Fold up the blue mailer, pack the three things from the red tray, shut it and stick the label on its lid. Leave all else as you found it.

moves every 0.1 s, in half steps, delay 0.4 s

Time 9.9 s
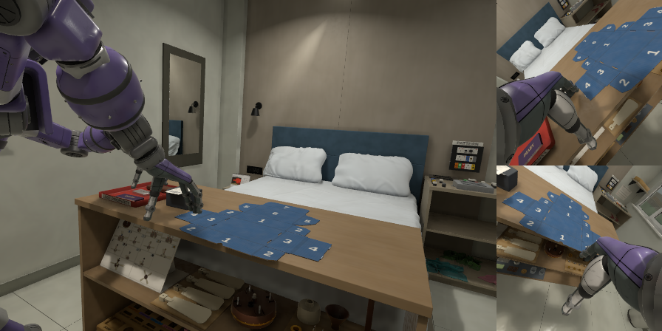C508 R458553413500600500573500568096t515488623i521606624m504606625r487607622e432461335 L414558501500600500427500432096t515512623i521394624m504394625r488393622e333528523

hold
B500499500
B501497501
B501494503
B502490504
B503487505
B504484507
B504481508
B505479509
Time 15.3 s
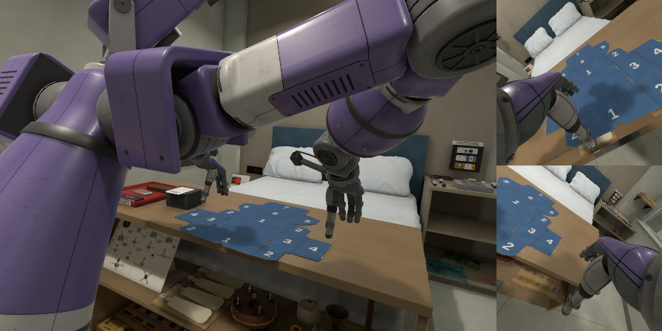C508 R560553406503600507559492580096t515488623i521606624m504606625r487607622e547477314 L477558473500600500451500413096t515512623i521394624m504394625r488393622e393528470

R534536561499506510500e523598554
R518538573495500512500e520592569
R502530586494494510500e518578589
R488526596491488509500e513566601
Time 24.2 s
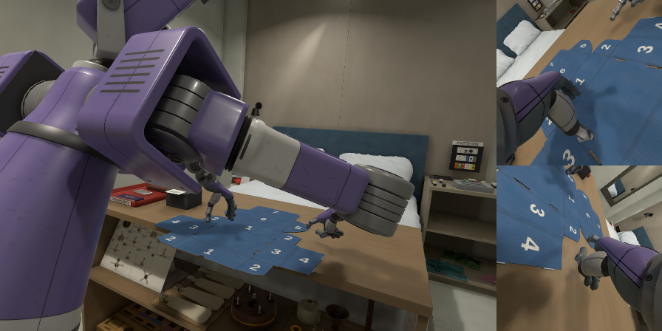C508 R571585454529594517451500587000t533583587i527643597m505530590r492528590e550525357 L481582486493600495420491441078t515499624i521407625m504407626r488406622e390534464

Rm500501496r500501495
Rm500502496r500501496
Rm500502496r500502496
Rm500502496r500502496
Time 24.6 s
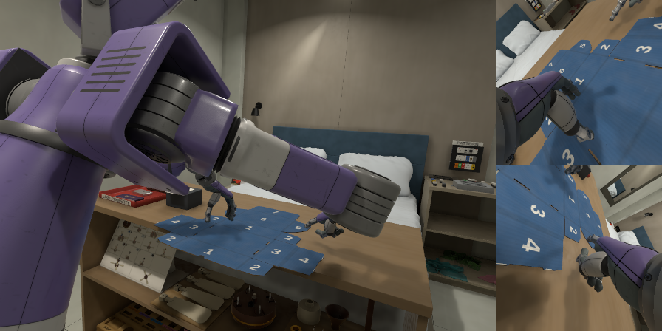C508 R570585454529594517451500587000t531583587i527644597m505528581r492524578e547525358 L480582485493600495419491442078t515499624i521407625m504407626r488406622e390533461

Rm500502496r500502496
Rm500502496r499502496
Rm500502497r499502497
Rm500503497r499502497
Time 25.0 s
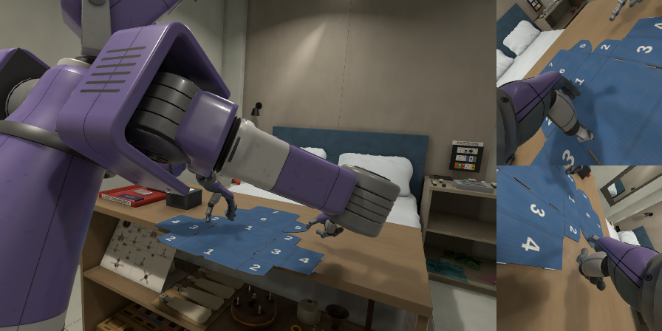C508 R570585454529594517451500587000t531583587i527644597m505530576r492526573e547525358 L481582486493600495419491442078t515499624i521407625m504407626r488406622e390533462

Rm500503497r500502497
Rm500503497r500503497
R501510502m500503497r500503497 L501506486501500497500
R502522503503498501500m500503497r500503497 L503512464504500495500
R503534505504496503500m500503497r500503497 L504522442505502493500
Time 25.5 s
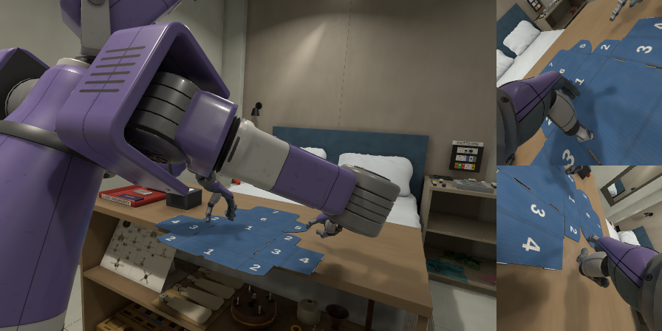C508 R570585454529594517451500587000t531583587i527644597m505535570r491530567e547525358 L481582486493600495419491442078t515499624i521407625m504407626r488406622e390533462

R506542506504494503500r500503497 L507530427507502492500
R506534506503496501500r499503497 L507536434507500492500
R502518503r499503498 L506536453507500492500
L501528474511502491500
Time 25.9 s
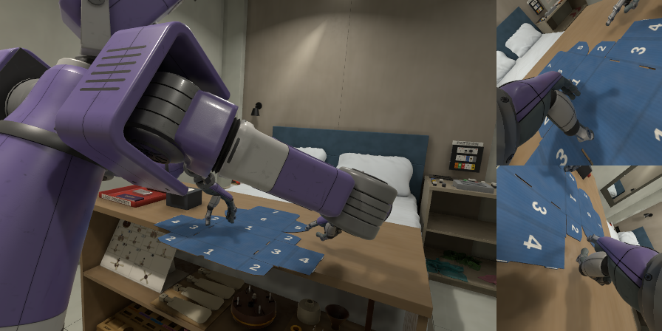C508 R571589455528594519450498586000t531583587i527644597m505539565r491534562e546528360 L482584478497600497419496442078t515499624i521407625m504407626r488406622e388537460

L498516488517502490500
L496508493521500488500
L496508493524500486500
R497500504 L496506493524500486500e479518482
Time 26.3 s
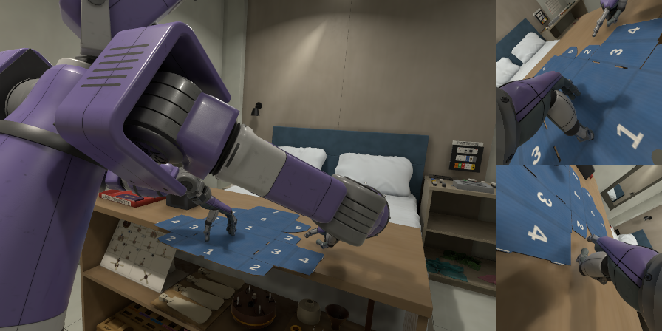C508 R571594456527594520448497586000t531583587i527644597m505540564r490538559e544531362 L483591468503600504418505442078t515500624i521407625m504407626r488406622e385544455

R489502509t500500499 L494506494523500487500
R471506518t500498500 L496510497514500492500
R453508531t500495502 L498510501507500496500
R452504534t500499499 L500506504500500500500
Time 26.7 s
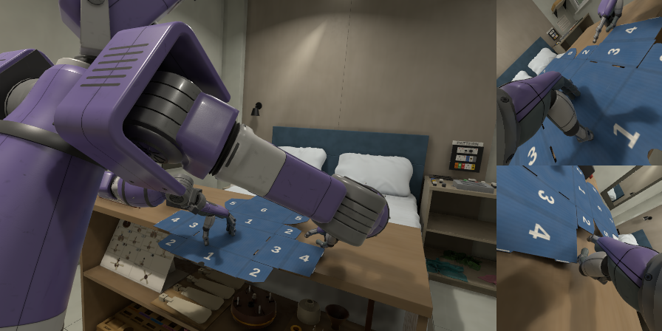C508 R571594456527594520448496586000t531583587i527644597m505540564r490538559e544531362 L483591467513597521420523445078t514500624i521407625m504406626r488406622e381548451

R458502528t500501497 L501506506493500504500
R471502518t500504493 L502506508484498509500
Rt500503494i500501499 L503508510477498513500t502497501m500499500
Rt500502498i501501498 L503510510474500515500
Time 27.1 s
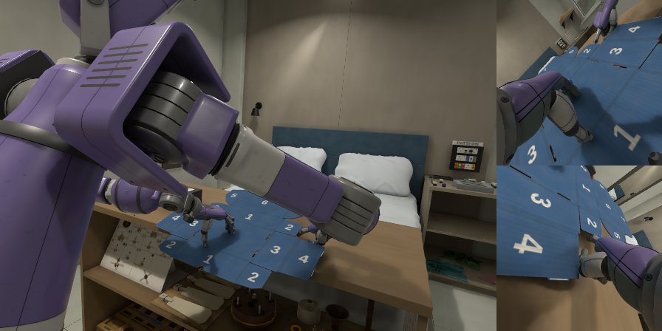C508 R564595460528594520448497586000t531581588i527643597m505540564r490538559e543531364 L482591466516595527420529447079t514501624i521407625m504407626r488406622e380550450

R504498503t500500503i501501498 L503512510474500515500t503496501m500499500
R497490504t500499505 L502514508479500512500t503495501
R488478507496500500500t500499504i500501499 L500514504486500508500
R474468515491500500500t500499503i499500502e508474514 L499514503491498505500t503494501
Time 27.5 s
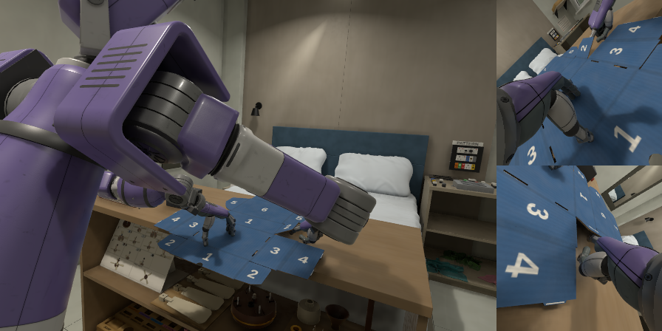C508 R560595463527594520448497586000t531584581i527643597m505540564r490538559e542532366 L483591467509598515419516444080t514502624i521407625m504407625r488406622e382547452

R458460524488500502500i498498504 Lt503494501
R446468530483500503500 Lt503493501m500498501
R441484533480500505500i499502498
R445506533479500507500i501504495 Lt503493501
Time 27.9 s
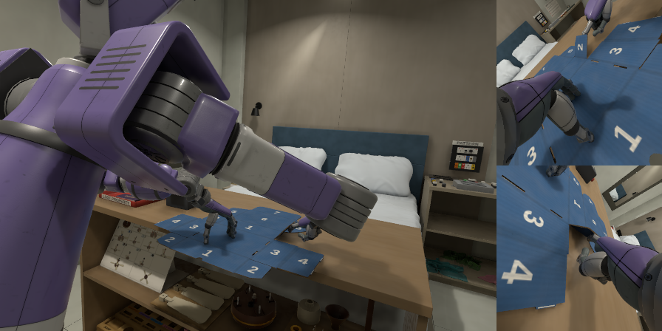C508 R558592464528594518448499586000t531583586i527644596m505540564r490538559e543531366 L483592468502600502418503443080t514502624i521407625m504407625r488406622e386544455

R452524529477502508500i503504495 Lt504492501
R466526521481502506500i505504495
R477522513487500505500i507504495
R491512505494500501500i506504495 Lt504492501
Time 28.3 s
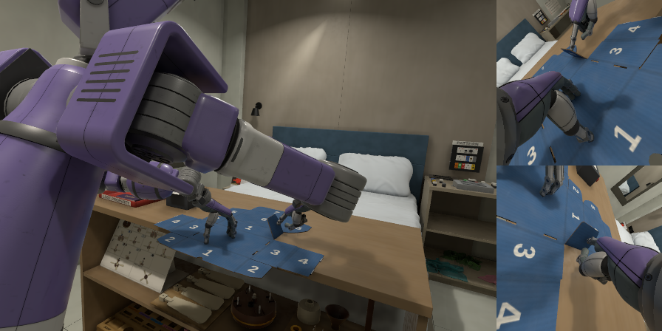C508 R545587471524597503448510585000t531583587i525642599m505540564r490538559e540526378 L483592468502600501418502442080t514501624i521407625m504407625r488406622e386544455

Ri503503495 Lt504491501
R503490496500500500500i498504495
R506476490501500502500i494504494 Lm499498501
R509458472505502504500i492504494 L500510500500500500500
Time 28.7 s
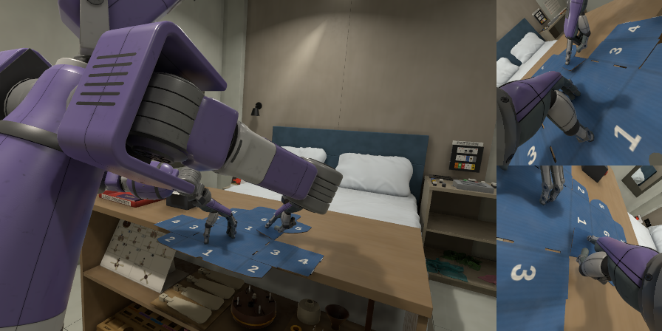C508 R539592473521598493449517584000t531583587i530645595m505540564r490538559e535527386 L483592468502600501418502442079t515501624i521407625m504407625r488406622e386543455

R509446451508506509500i492504494 L498506501500502500500t504490500
R505448428512508514500i498502498e553484399 L498496505501508502500
R497460410517510518500i503498503e550486376 L500486512502518503500
R486478398518514520500i505496507 L497482520504534507500t499500500m501500500
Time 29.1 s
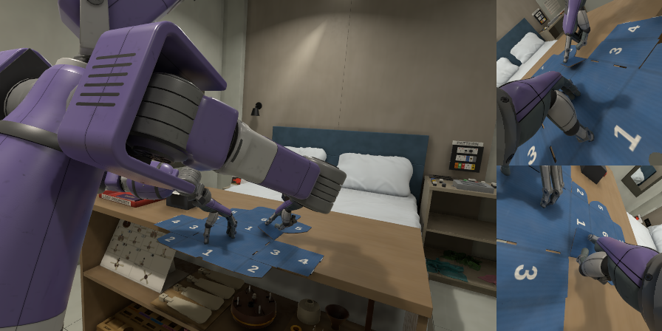C508 R539588472520598494449516584000t531583587i527648592m505540564r490538559e536526385 L483592468502600501418502442079t515501624i521407625m504407625r488406622e386543455

R474494397515514519500 L498488524504548511500t497506500m501501499
R458510397513514515500 L499494531505554513500t497507500
R445522398512516514500i501498503 L501494534506556510500m500501500
R432534396514516513500 L502494533506558510500t499503500
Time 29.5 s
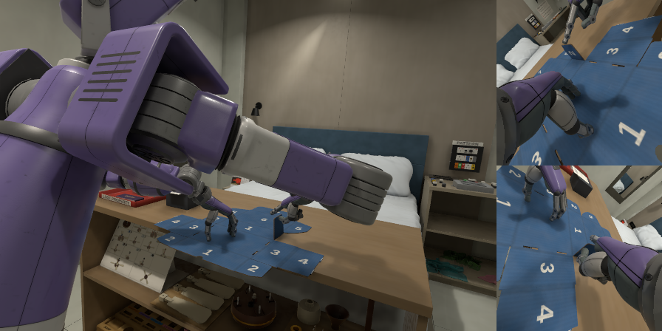C508 R539578455510599504454501589000t531583587i524648592m505540564r490538559e547523364 L483590469499600502412501452071t518492624i521407625m503405626r488406622e386541457

R425538402513514511500 L506494531507558512500
R422540415510514510500i500501499 L508496530505556513500
R426540434509512509500 L508496530504550511500
R429542448510510506500 L508498526505544509500e541480504
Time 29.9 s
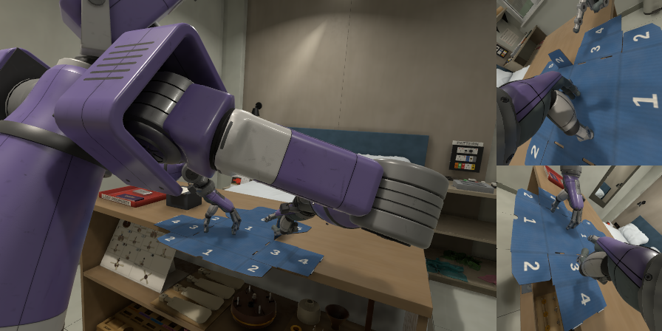C508 R527581430500599515467485593000t531583587i527644596m505540564r490538559e549519330 L482588477492599509400492496077t515499624i521407625m504406626r488406622e389531462

R420548456510510506500 L510502522505538509500
R417552462512510505500 L508508518504534507500
R410558466514512504500 L505520513503524505500
R406560472513512502500e424598458 L503528505
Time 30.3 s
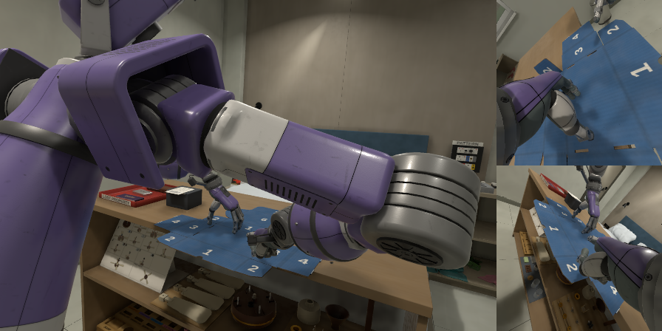C508 R510590415496597524477476594000t531583587i527645595m505540564r490538559e545519318 L484587484488598516407484533078t515500624i521407625m504406626r488406622e398527464

R426548479510510501500 L498530501503502501500i500499500
R458528491 L495534503
R483514498 L496534505i500496500
R498506501500500500500 Li500494501
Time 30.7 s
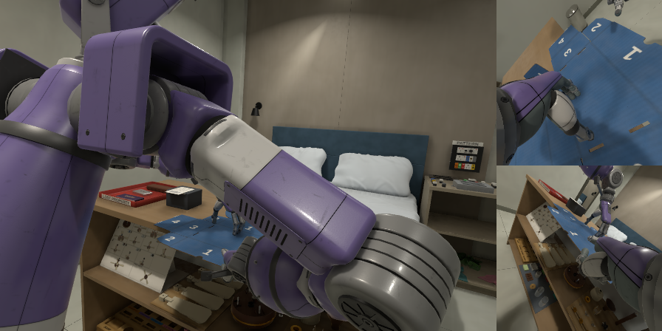C508 R493600409495595532485468593000t531583587i527645595m505540564r490538559e537532312 L485589486489597520415480548078t515500624i521408625m504407626r488406622e405526463

hold
Li500491500
Li500490499
L493534504i500489499
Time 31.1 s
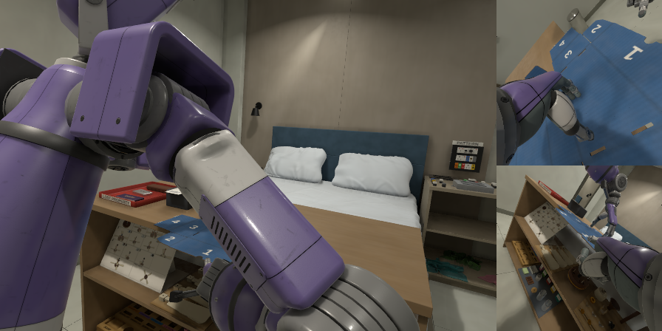C508 R485605406496593536488464593000t531583587i527645595m505540564r490538559e527543307 L486590486492598519415483549076t515500624i521412625m504407626r488406622e405527463

R503500505 Li499489499
R504502507 Li499488498
Li499487498
hold
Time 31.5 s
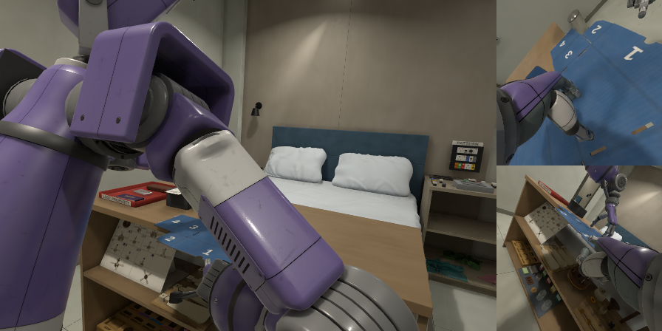C508 R485606406496593536488464593000t531583587i527645595m505540564r490538559e526543306 L486589486492598519415484549076t515500624i521411626m504407626r488406622e405527463

Li499486498
hold
R501506506 Li500485497
R493522513 L497534502
R490536524500502500500 Li500484497
R495538540500504500500
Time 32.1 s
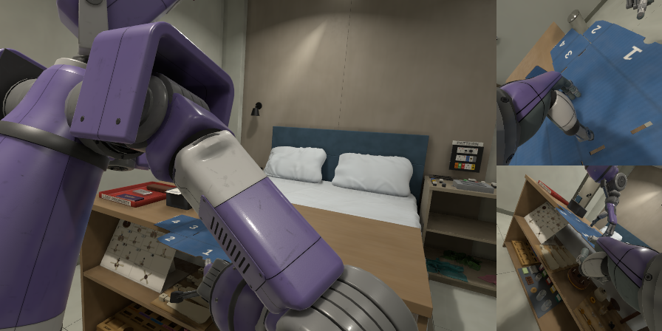C508 R485606407496593536488464593000t531583587i527645595m505540564r490538559e526544307 L486589486492598519415484549077t515500624i521410626m504407626r488406622e405527463

R502528549 Li499484497
R510498547
R514470538501500502500 Li499483497
R516446528503500501500i500502498
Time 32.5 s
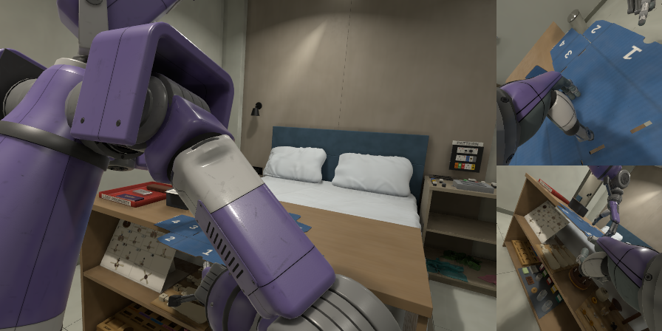C508 R484610409496593536488464593000t531583587i527645595m505540564r490538559e524548309 L486590486492598519415484549077t515500624i521409625m504407626r488406622e405527463

R517434527i499504495
R522432536497500502500 Li500484497
R528436546491500500500i498504495 Li502486497
R535442554483500498500e549468571 Li502488497
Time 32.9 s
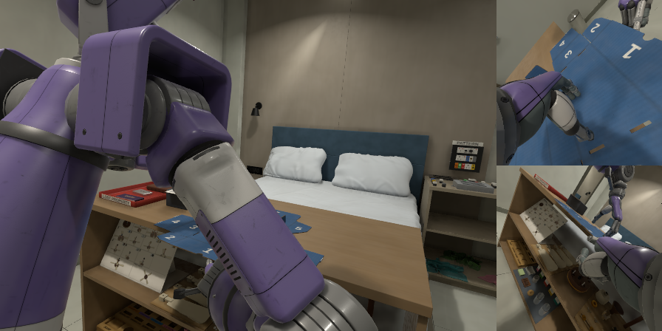C508 R485610418496593536489464593000t531583587i528644596m505540564r490538559e524552316 L485590486492598519415484549078t515500624i521409625m504407626r488406622e405527463

R537456557476500498500i498504495e543470581 L496532497503500510500
R541470560469502497500e533476592 L498532497i503491498
R540484558461502497500 Li504493499
R538496555454502496500i498504495 Li504494499
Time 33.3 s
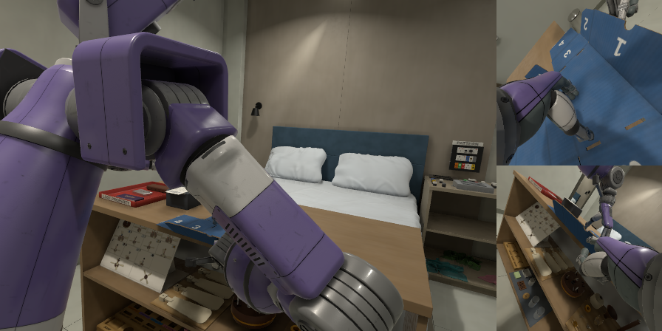C508 R489597425497594533489467594000t531583587i527641600m505540564r490538559e533547323 L486590487493598519414484549081t515500624i518402625m504407626r488406622e405527463

R532506549454502496500i497504495 Li504494499
R523512537459500496500i497504494 Li505495499
R518522524466502496500i494503496 Li505496500
R514522517i490499500 Li506498500
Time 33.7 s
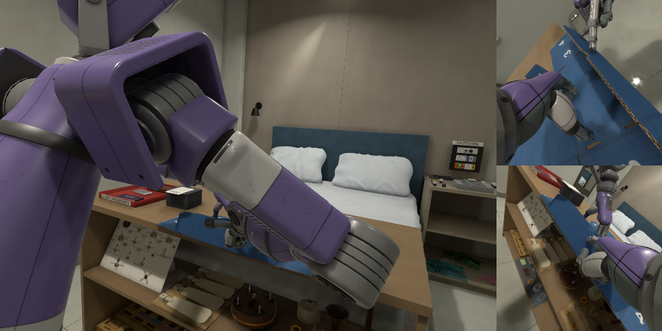C508 R498590437500600507489493599000t531583587i527643597m505540564r490538559e540541348 L486590487493598519414484549081t515500624i518402625m504406626r488406622e405527463

R510518510i488493509 Li508499500
R507510501492506498500i488492512 Li509500500
R503502489497506499500i488491512 Li509501501
R499488470507502501500i488491512 Li508502501
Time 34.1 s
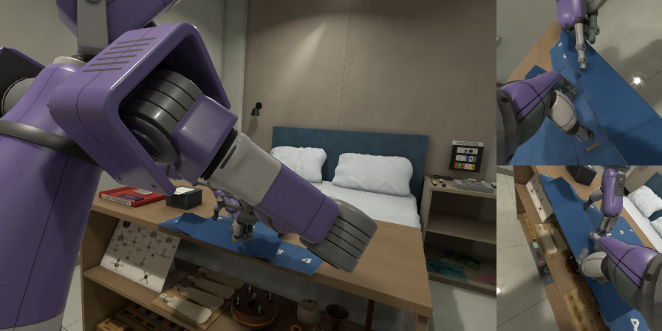C508 R501590441502599486486514598000t531583587i532651585m505540564r490538559e540540359 L486590487493598520414484548081t515500624i517401624m504407626r488406622e405527463

R497480449515496503500i490490511 Li508503502
R500484436515488503500i497490511 Li508504502
R513494429511482503500i506494506 Li508505502
R534510430504478503500i511499501 Li508505501
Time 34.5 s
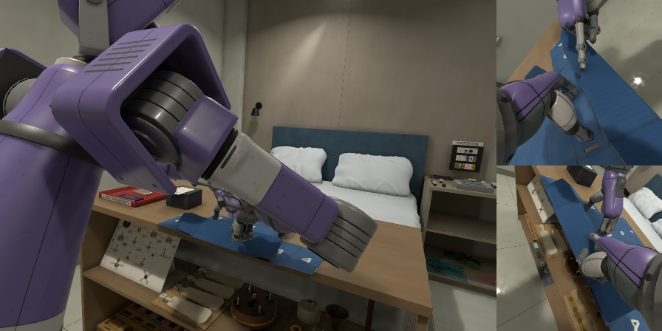C508 R500589440501600491485509598000t531583587i524647593m505540564r490538559e541539354 L486590488493598519414485548081t515500624i519401624m504407626r488406622e405527463

R554524433502476503500i511504495 Li508506501
R570534437504476503500i504506493 Li508506501
R582534445504478503500i499505495 Li507507502
R586530454506484503500i497503497
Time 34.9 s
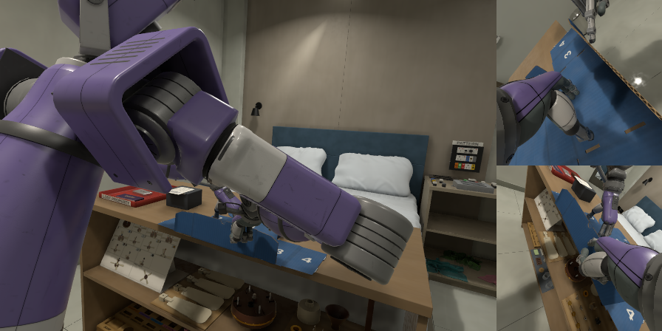C508 R502586426500600502474498597000t531583587i522636605m505540564r490538559e546530335 L487590487493598519413485548080t515500624i520403625m504407626r488406622e405527463

R583524465509488504500 Li506507501
R561518475506490503500 Li506507501
R538510486504494503500 Li506508501
R516506496
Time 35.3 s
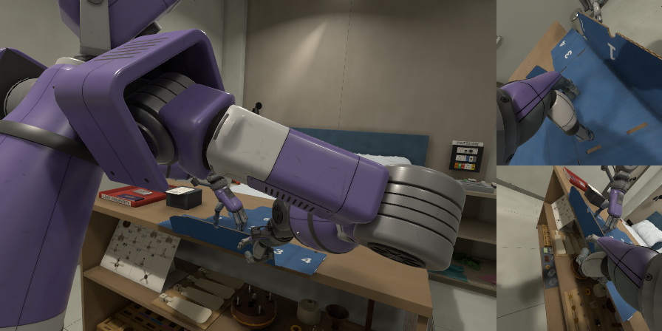C508 R517592413498600505458494591000t531583587i528643597m505540564r490538559e547517322 L487590487493598519413485548080t515500624i521404625m504407626r488406622e405527463

hold
Li505508501
hold
hold
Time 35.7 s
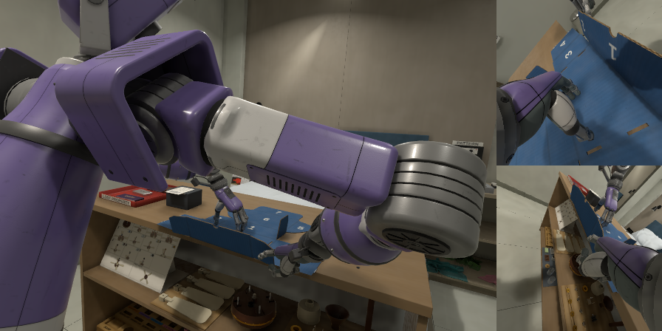C508 R529595408495599510453489588000t531583587i527643597m505540564r490538559e547514319 L487590487493598519414485548079t515500624i522405625m504407626r488406622e405527463

hold
R498502501 Li504507502
R497502499
Li503507502
Li503507501
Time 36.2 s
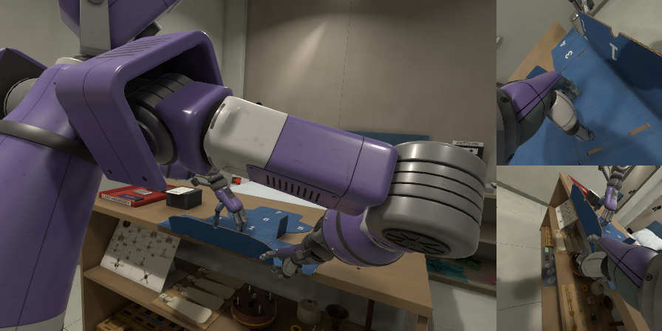C508 R529595408495599510453489588000t531583587i527643597m505540564r490538559e547515319 L487590487493598519414485548079t515500624i522406625m504406626r488406622e405527463

hold
hold
R507502512503498501500 L486536499i502507501
R517506530506496503500 L486538499
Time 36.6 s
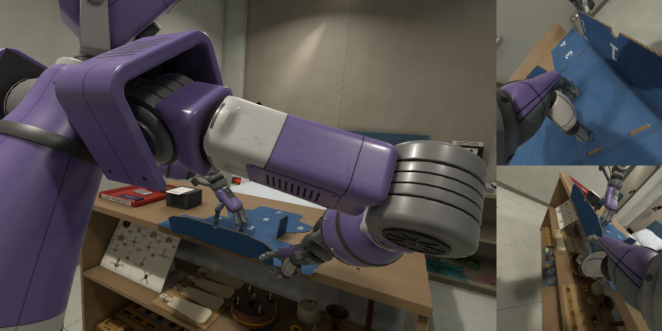C508 R529596408495599510453489588000t531583587i527643597m505540564r490538559e547514319 L487589487493598519414485548078t515500624i522407626m504407626r488406622e405527463

R528502551504490503500 L486540499
R539492570500482500500e507538561 Li503507501
R536478585493476495500e508534583
R519466588484470488500i498501499e506526600 Li503506500
R496462587480466481500i496503498e504514613
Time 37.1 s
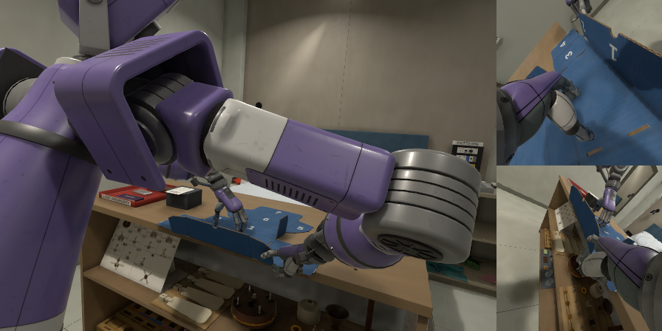C508 R531596412493599512451486586000t531583587i527643597m505540564r490538559e547517321 L487590486494598519414485548078t515500624i521407626m504407626r488406622e405528463

R477462582478464478500i495503497
R460466568478460473500i496504495 Li503505501
R449472552480460472500i499504495
R445482538482460471500i503504495 Li503505502
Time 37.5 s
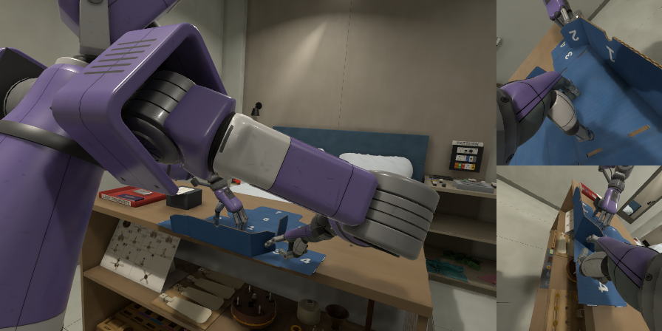C508 R537591429497600504434495575000t531583587i527642598m505540564r490538559e548524338 L487590486494598519414486549078t515500624i521408625m504407626r488406622e405528463

R447492525485462474500i508501498
R459500514489472481500i510500499
R481502506495486491500i510498501
R504494500500500500500i505496504
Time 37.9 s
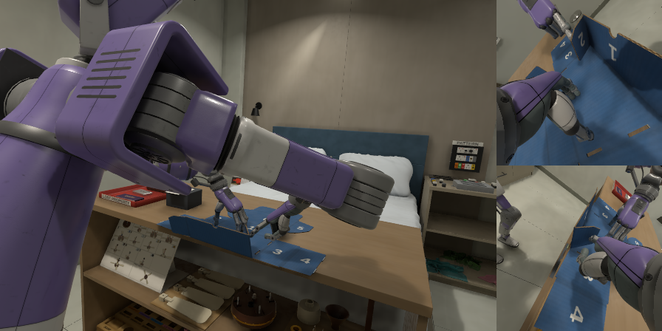C508 R527583442520597490415523547000t531583587i523646594m505540564r490538559e546524366 L487590486494598519414485549078t515500624i521407625m504407626r488406622e405528463

R523480496502510508500i498494507 Li503506502
R539464487506520515500i491493508
R551452476512530521500i489495506
R554448465513536523500i491501500
